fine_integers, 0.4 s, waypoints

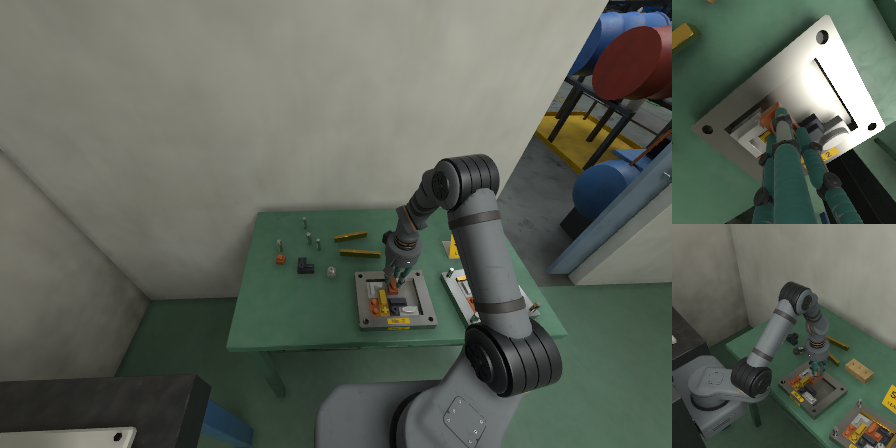R 514 -52 905, 0 0 -100, 8 -100 0, 28. Base. Camera 21 166 1696, 69 -3 -72, -4 -100 0
51444,-5210,90500,-31375,-1325,62,2846,0,0,0

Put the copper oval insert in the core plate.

51452,-5192,89894,-31372,-1568,-16,1630,-25,2,-1
